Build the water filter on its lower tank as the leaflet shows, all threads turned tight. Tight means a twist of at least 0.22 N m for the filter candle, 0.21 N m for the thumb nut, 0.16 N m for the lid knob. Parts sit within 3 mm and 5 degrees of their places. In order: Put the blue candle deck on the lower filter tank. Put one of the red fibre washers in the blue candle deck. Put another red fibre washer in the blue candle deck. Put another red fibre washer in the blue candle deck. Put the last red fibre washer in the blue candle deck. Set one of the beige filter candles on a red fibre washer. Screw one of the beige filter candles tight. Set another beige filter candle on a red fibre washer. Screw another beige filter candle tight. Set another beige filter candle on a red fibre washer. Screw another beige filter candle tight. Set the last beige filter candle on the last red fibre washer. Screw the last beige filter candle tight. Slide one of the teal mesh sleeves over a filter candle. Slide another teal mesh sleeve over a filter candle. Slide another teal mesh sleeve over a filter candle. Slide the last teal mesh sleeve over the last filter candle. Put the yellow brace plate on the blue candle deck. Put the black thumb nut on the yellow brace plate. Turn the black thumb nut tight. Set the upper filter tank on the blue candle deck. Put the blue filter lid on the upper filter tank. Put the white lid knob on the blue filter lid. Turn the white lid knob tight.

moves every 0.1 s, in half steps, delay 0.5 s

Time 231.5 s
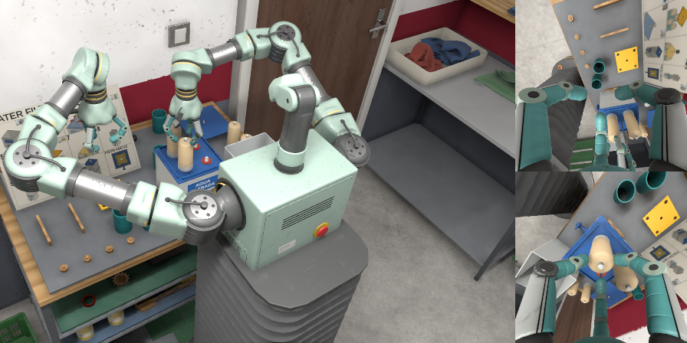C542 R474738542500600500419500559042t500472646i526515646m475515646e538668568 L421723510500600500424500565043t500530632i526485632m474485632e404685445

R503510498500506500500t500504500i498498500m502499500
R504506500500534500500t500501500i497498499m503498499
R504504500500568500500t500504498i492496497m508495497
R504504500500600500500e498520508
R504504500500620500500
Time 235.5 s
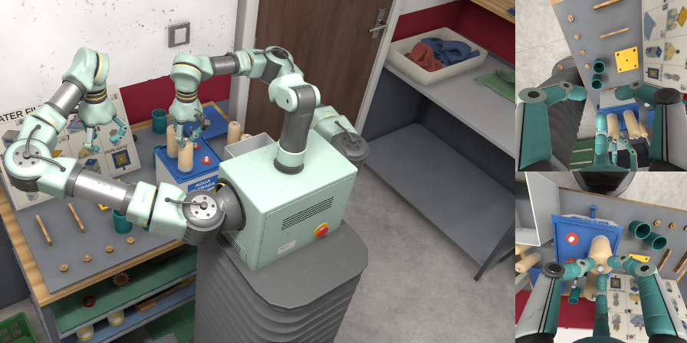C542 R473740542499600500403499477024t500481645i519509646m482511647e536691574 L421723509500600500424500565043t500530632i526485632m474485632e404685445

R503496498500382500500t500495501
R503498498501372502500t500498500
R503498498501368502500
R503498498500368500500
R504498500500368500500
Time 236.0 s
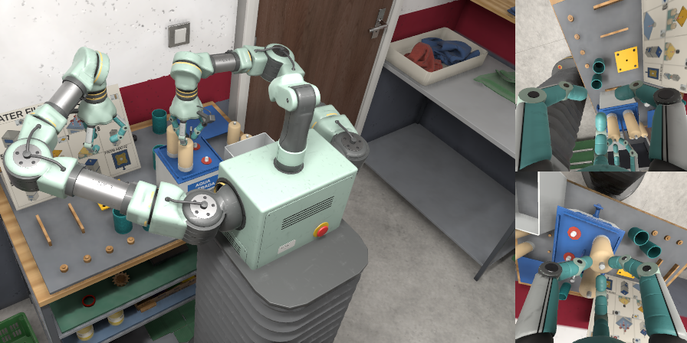C542 R474739542500600500408500461028t500477646i519510645m481511646e536689574 L421723510500600500424500565043t500530632i526485632m474485632e404685445

R504498500500368500500
R503498501501368502500
R502496499500366500500
R503496498500366500500
R503496498500368500500
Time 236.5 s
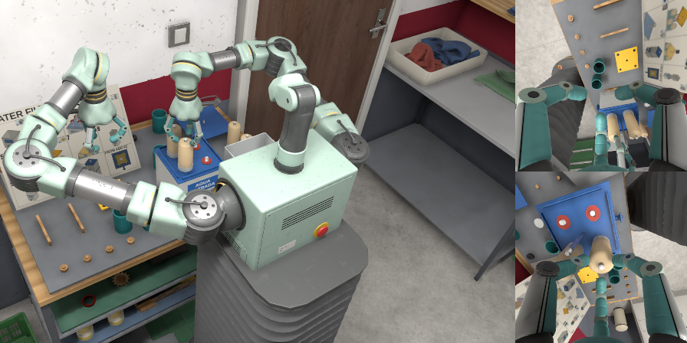C542 R474739542500600500480500402039t500472647i524513647m476514647e537682573 L421723510500600500424500565043t500530632i526485632m474485632e404685445

R504498500498368501500
R504498500500368500500
R503498501501368502500
R503498498501368502500e498496497
R503498498500366500500
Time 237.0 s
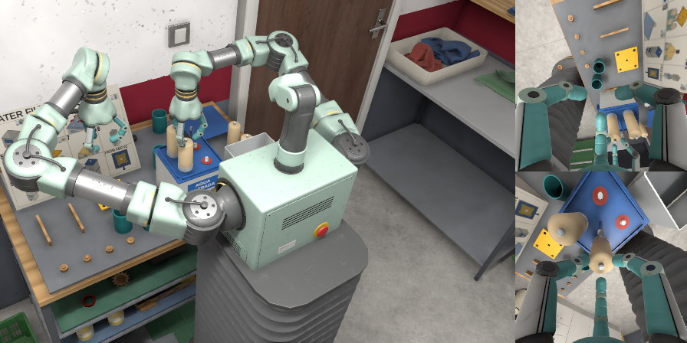C542 R474739542500600500580500441039t500472647i524513647m476514647e538677571 L421723510500600500424500565043t500530632i526485632m474485632e404685445

R504498500500366500500
R503496501500368500500
R503496501498368501500
R503496498500368500500
R503498498500368500500
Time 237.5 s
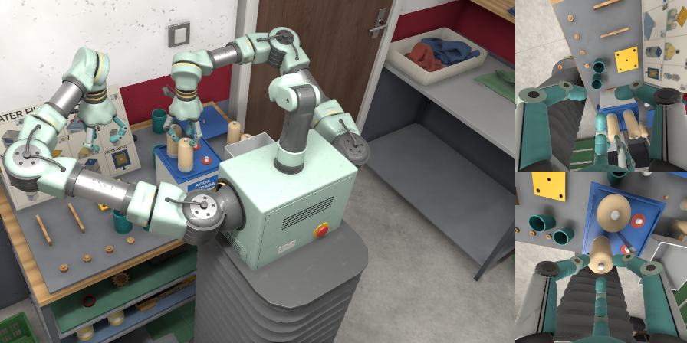C542 R474739542500600500593500538039t500472647i524513647m476514647e538674570 L421723510500600500424500565043t500530632i526485632m474485632e404685445

R503498498500368500500
R503498501500368500500
R504498500500366500500
R504498500500368500500
R503498498500372500500
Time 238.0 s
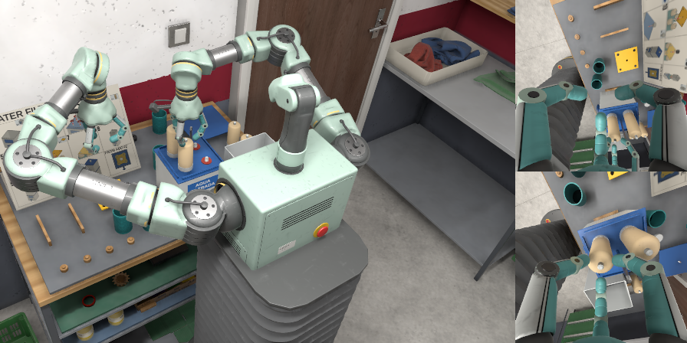C542 R474739542500600500525500597039t500472647i524513647m476514647e538671569 L421723510500600500424500565043t500530632i526485632m474485632e404685445

R503498498500386500500
R502498499500408500500t500504500i496498500m504498500
R503502501500442500500t500505500
R503506501t500505500i495498500m504498500
R504510500t500505500i495498500m504497500
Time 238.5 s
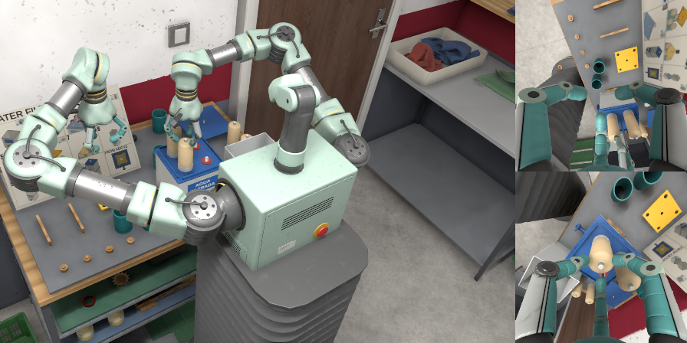C542 R474739542500600500423500564039t500472647i524513647m476514647e538669568 L421723510500600500424500565043t500530632i526485632m474485632e404685445

R504510500500504500500t500501500i499500500m501499500
R503506498500534500500t500504499i495497498m506497498
R504504500500568500500t500505498i493496497m507496497
R504504500500602500500
R504504500500620500500
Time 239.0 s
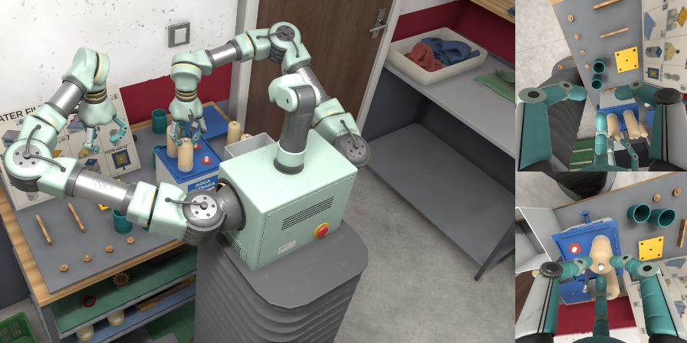C542 R474739542500600500401500516031t500477647i520512647m479512647e538669568 L421723510500600500424500565043t500530632i526485632m474485632e404685445

R504504500500630500500
R504504500500634500500e498520508
R504504500500636500500
R504504500498636501500
R503504498498634501500
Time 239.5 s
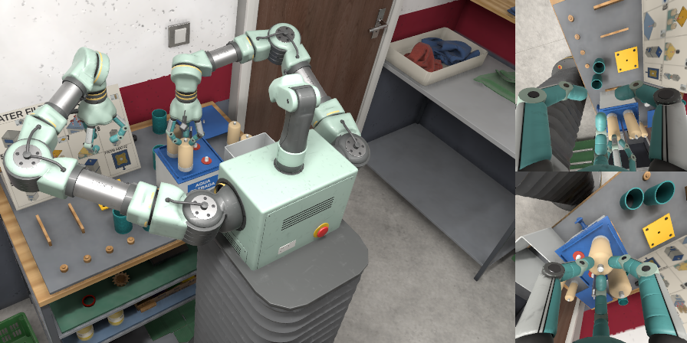C542 R473740542500600500417500556026t500480646i519510646m481511646e538670568 L421723510500600500424500565043t500530632i526485632m474485632e404685445

R503504498498634501500
R503504498499634498500
R503504498499636498500
R503504498500636500500
R503504498500636500500
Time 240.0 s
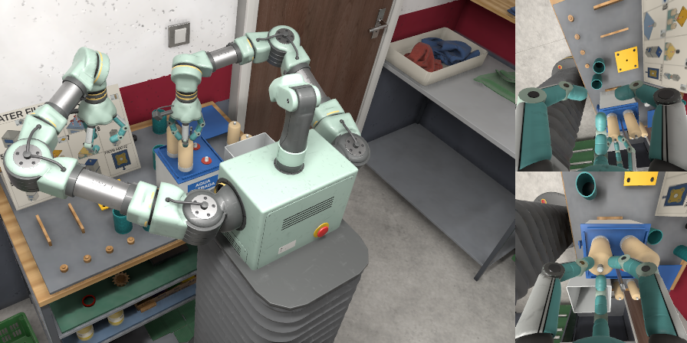C542 R474740542500600500504500600026t500480646i518510646m481510646e538672569 L421723510500600500424500565043t500530632i526485632m474485632e404685445

R502504499500634500500
R502504499500634500500e495528508
R502504499500634500500
R502504499500634500500
R503504501500636500500
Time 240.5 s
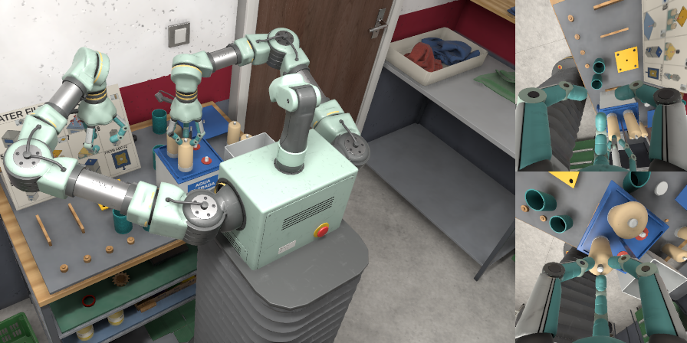C542 R474740542500600500588500548025t500480646i518510646m481511646e538674570 L421723510500600500424500565043t500530632i526485632m474485632e404685445

R503504501500636500500
R503504501501636502500
R503504501501634502500
R503504501500634500500
R503504501500634500500e494534506
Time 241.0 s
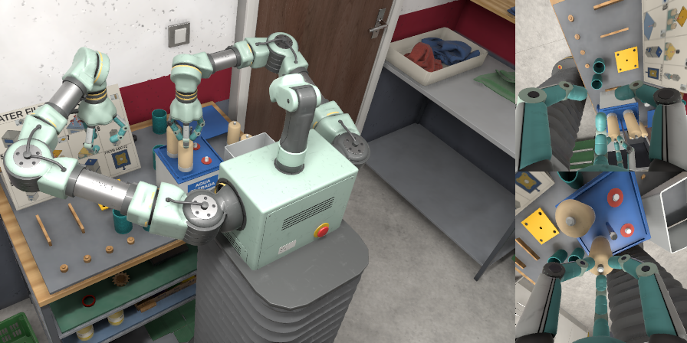C542 R474741542501600500591500459025t500481646i518510646m481511646e537678571 L421723509500600500424500565043t500530632i526485632m474485632e404685445

R503504501500636500500
R503504501500636500500
R503504501500634500500
R503504501500630500500
R504504502500616500500
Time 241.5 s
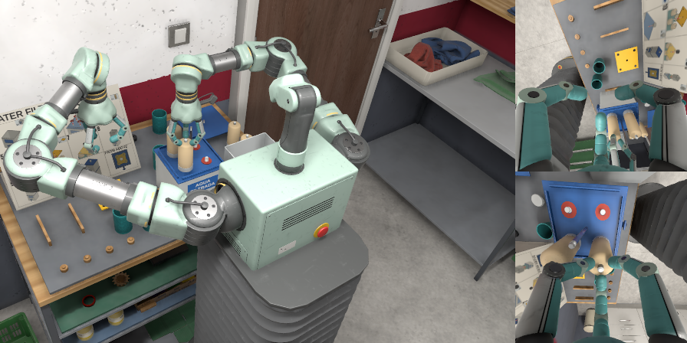C542 R474741542500600500501500400025t500481646i518510646m481511646e537683573 L421723509500600500424500565043t500530632i526485632m474485632e404685445

R505504501500596500500
R505504501500560500500
hold
hold
hold
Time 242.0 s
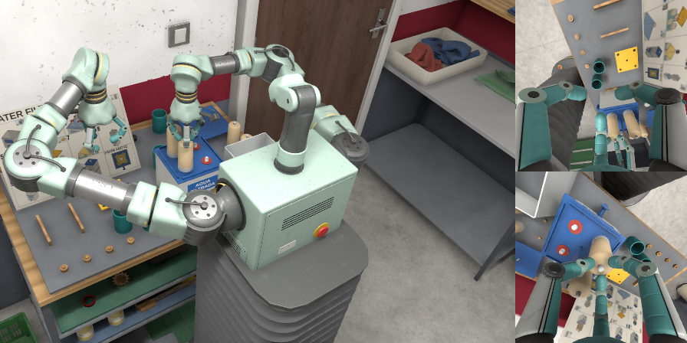C542 R473741542500600500416500446025t500481646i519510646m482511646e536689574 L421723509500600500424500565043t500530632i526485632m474485632e404685445

R504494500m506496497
R504488500501496497500t500500499i496499498m503498498
R504486500500468500500t500495501i502502500m497501500
R504490500500434500500t500490502i508505502m491505502
R504494500500402500500i509505502
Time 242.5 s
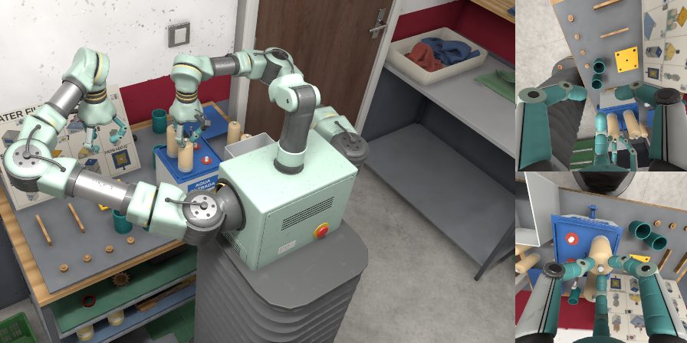C542 R473741542499600500403499477025t500481646i519510646m482511646e536692574 L421723509500600500424500565043t500530632i526485632m474485632e404685445

R503498498500382500500
R503498498500372500500t500498500
R502498499501368502500
R503496501501368502500e502482496
R503496501500368500500
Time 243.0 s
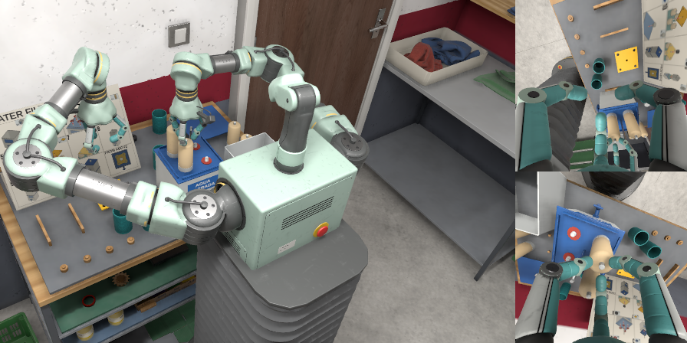C542 R474739542500600500411500454032t500475646i520512646m480512646e536689574 L421723510500600500424500565043t500530632i526485632m474485632e404685445

R504498500500368500500
R503498498500368500500
R503498498500366500500
R503496498500366500500
R504498500500368500500
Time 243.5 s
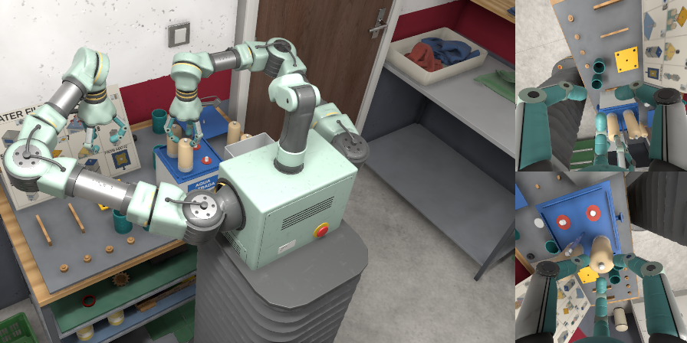C542 R474739542500600500490500400039t500472647i524514647m476514647e537683573 L421723510500600500424500565043t500530632i526485632m474485632e404685445

R504498500498368501500
R504498500498368501500
R502496499500368500500
R502496499501368502500
R503498498501368502500
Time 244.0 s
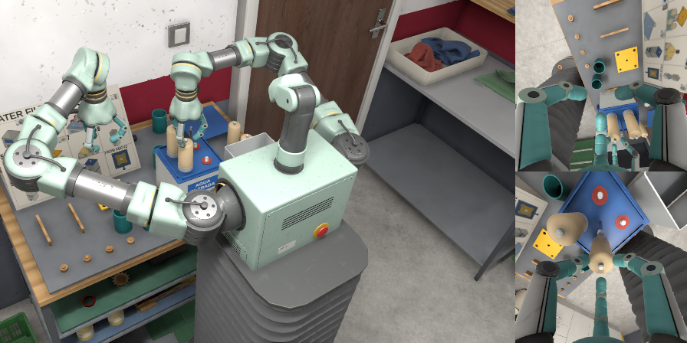C542 R474739542500600500580500441040t500472647i524514647m476514647e537678571 L421723510500600500424500565043t500530632i526485632m474485632e404685445

R504498500498366501500
R504498500500366500500
R503496501500368500500
R503498498500368500500
R503498498500368500500
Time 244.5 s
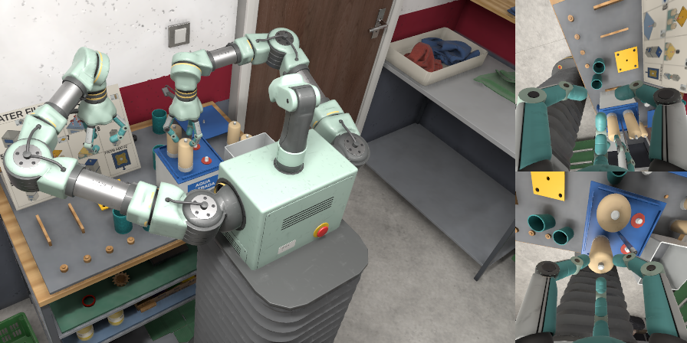C542 R474739542500600500593500538040t500472647i524514647m476514647e538674570 L421723510500600500424500565043t500530632i526485632m474485632e404685445

R503498498498366501500
R503498501500368500500
R503498501500368500500
R503498501500368500500
R504496500500372500500
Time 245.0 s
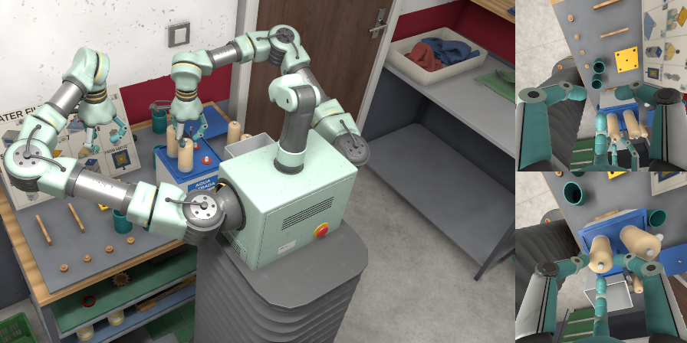C542 R474739542500600500515500599040t500472647i524514647m476514647e538671569 L421723510500600500424500565043t500530632i526485632m474485632e404685445

R503496498500386500500
R503498498500408500500t500504500i496498500m504498500
R503504498498442501500t500505500i495497500
R504508500t500505500m504497500
R504510500t500505500i495497500m504497500
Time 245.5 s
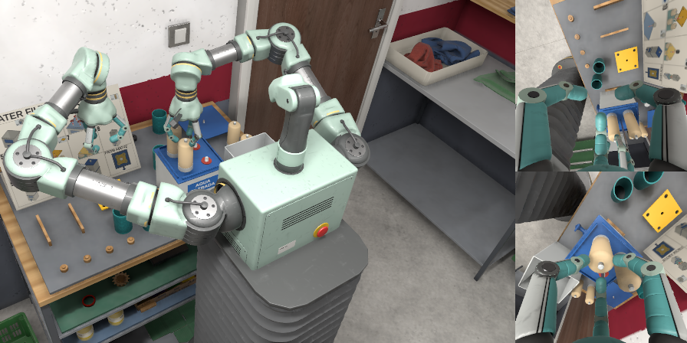C542 R474739542500600500430500571040t500472647i524514647m476514647e538669568 L421723510500600500424500565043t500530632i526485632m474485632e404685445

R503508501500506500500t500502499i497498499m502499499
R504506500500534500500t500506498i492495497m508496497
R504504500502568499500t500502499i496498498m504498498
R504504500502600499500t500505498i492497497m507496497e494518506
R504504500500620500500
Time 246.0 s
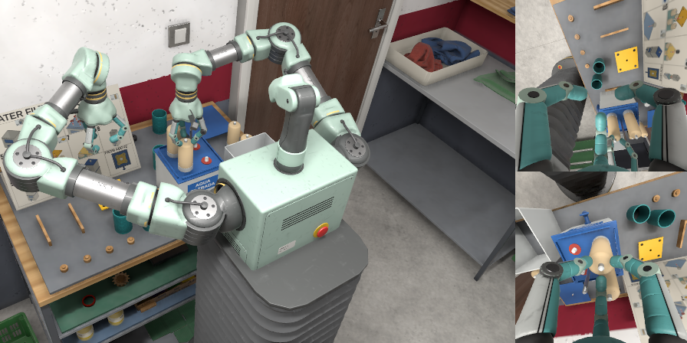C542 R474740542500600500401500516031t500477647i520512647m480512647e538669568 L421723510500600500424500565043t500530632i526485632m474485632e404685445

R504504500500630500500
R504504500500634500500t500504499
R504504500499636498500
R503504498499636498500
R503504498500634500500
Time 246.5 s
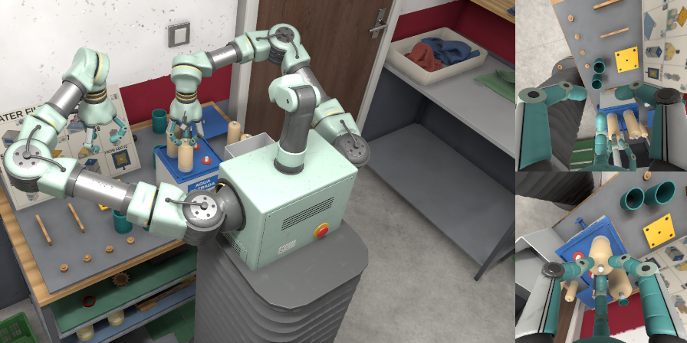C542 R474741542500600500412500548026t500480646i519510646m481511646e538670568 L421723509500600500424500565043t500530632i526485632m474485632e404685445

R503504498500634500500
R504504500500634500500
R504504500500636500500
R503504498500636500500
R503504498500636500500
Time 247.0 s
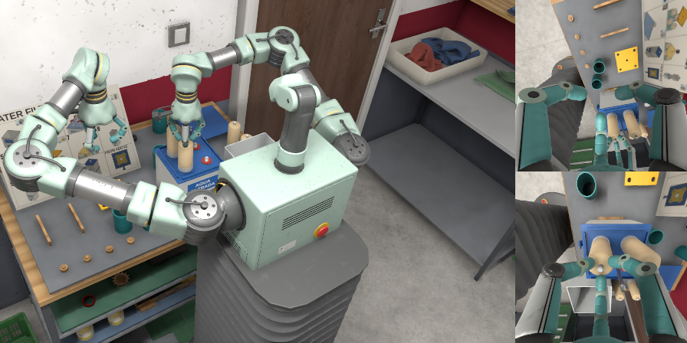C542 R474741542500600500494500600025t500481646i519509646m481511646e538673570 L421723509500600500424500565043t500530632i526485632m474485632e404685445

R503504498500634500500
R503504501500634500500e495528508
R503504501500634500500
R503504501500636500500
R503504501500636500500
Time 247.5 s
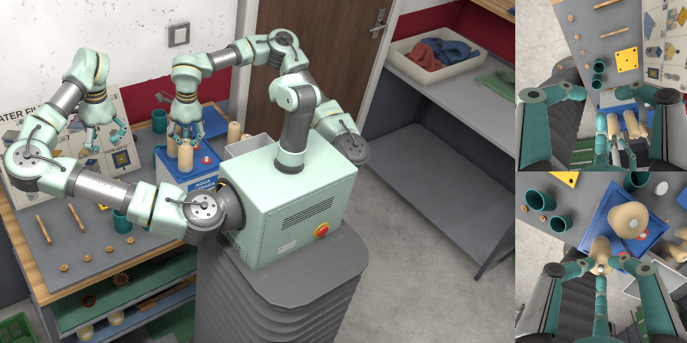C542 R474741542500600500588500548025t500481646i519510646m482511646e538675571 L421723509500600500424500565043t500530632i526485632m474485632e404685445

R503504501500634500500
R503504501500634500500
R503504501500634500500
R503504501500636500500
R503504501500636500500e494536506
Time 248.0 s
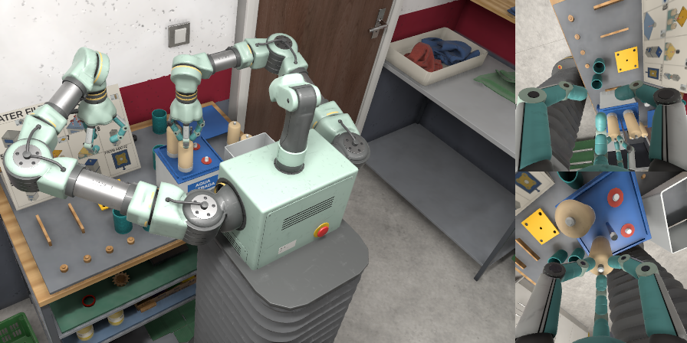C542 R474741542500600500591500459025t500481646i519509646m482511646e537679572 L421723509500600500424500565043t500530632i526485632m474485632e404685445

R503504501500636500500
R503504501500634500500
R503504501502634499500
R504504500502630499500
R504504500500616500500
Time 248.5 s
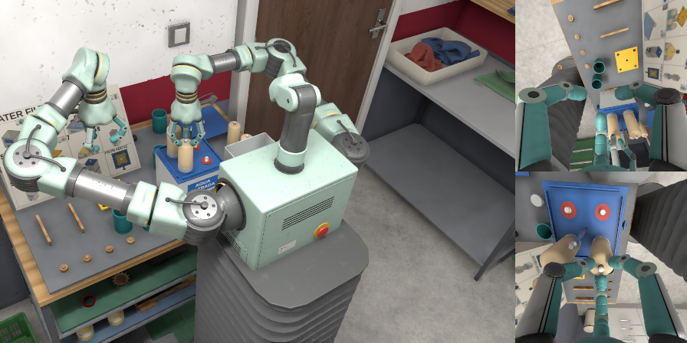C542 R474741542500600500511500401025t500482646i519510646m482511646e537684573 L421723509500600500424500565043t500530632i526485632m474485632e404685445

R504504500500594500500
R504504500500560500500
hold
hold
hold
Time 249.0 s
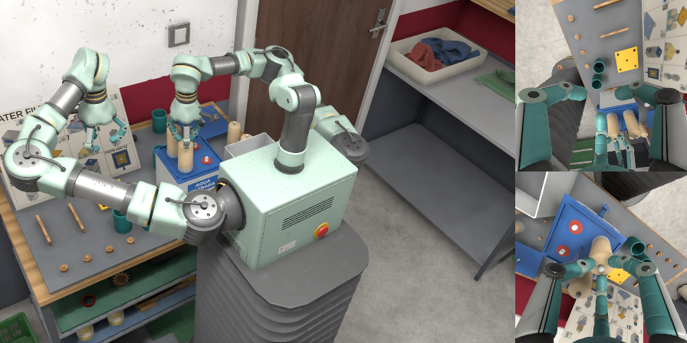C542 R474741542500600500416500446024t500482645i519509646m482511646e536690574 L421723509500600500424500565043t500530632i526485632m474485632e404685445

R503494501
R503488501500496500500t500498500i497500498m502498499
R504486500500470500500t500490501i505504500m494503500
R504490500500438500500t500484502i513508502m486508502
R504494500500404500500t500486501i513508502m487508502
R503498498500386500500
